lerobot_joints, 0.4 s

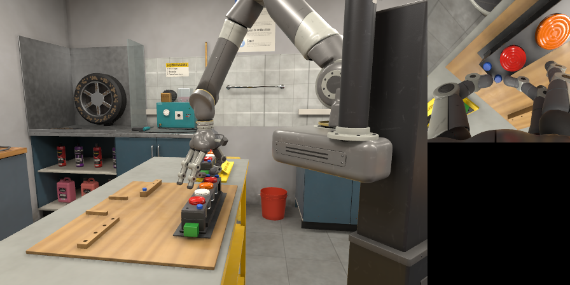R joints -10 34 10 119 -27 33 -71, 500 138 86, 1 -5 -100, -13 99 -5, 19, tips 0 -23 157, 30 102 173, 0 20 160, -30 102 173. Torso joints 860. Base. Camera -388 689 369, 83 -54 -15, -55 -84 -1
{"j1.pos": -10.1, "j2.pos": 34.4, "j3.pos": 10.4, "j4.pos": 119.0, "j5.pos": -27.1, "j6.pos": 33.2, "j7.pos": -70.7, "grip.pos": 13, "thumb_x.pos": 0.0, "thumb_y.pos": -23.2, "thumb_z.pos": 157.0, "index_x.pos": 30.3, "index_y.pos": 101.6, "index_z.pos": 173.0, "middle_x.pos": 0.0, "middle_y.pos": 19.6, "middle_z.pos": 159.9, "ring_x.pos": -30.3, "ring_y.pos": 102.0, "ring_z.pos": 173.3, "t1.pos": 859.6, "forward.pos": 0.0, "left.pos": 0.0, "turn_left.pos": 0.0}

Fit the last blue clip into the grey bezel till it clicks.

{"j1.pos": -10.6, "j2.pos": 32.6, "j3.pos": 11.0, "j4.pos": 117.3, "j5.pos": -26.3, "j6.pos": 37.3, "j7.pos": -70.3, "grip.pos": 15, "thumb_x.pos": 0.0, "thumb_y.pos": -23.9, "thumb_z.pos": 158.1, "index_x.pos": 30.3, "index_y.pos": 124.1, "index_z.pos": 157.7, "middle_x.pos": 0.0, "middle_y.pos": 22.5, "middle_z.pos": 160.0, "ring_x.pos": -30.3, "ring_y.pos": 121.7, "ring_z.pos": 159.7, "t1.pos": 859.7, "forward.pos": -0.3, "left.pos": 0.0, "turn_left.pos": 0.0}
